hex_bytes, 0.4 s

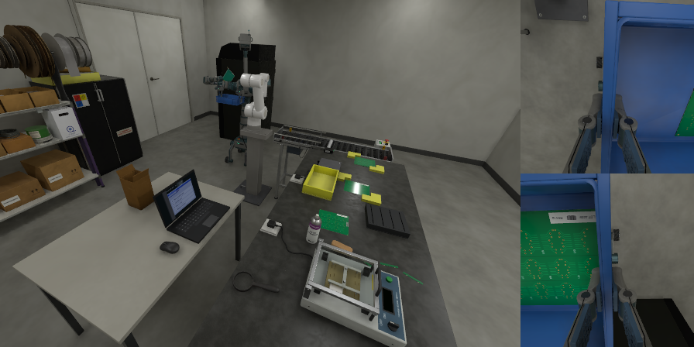R -480 627 2921, 2 100 -1, -92 3 40, 8. L -215 631 2796, -2 100 1, -91 -2 41, 8. Base. Camera 1706, 3 52 86, 100 -5 0

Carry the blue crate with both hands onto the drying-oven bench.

800804801800800800FFF8008047FF800800800FFFB4428B802
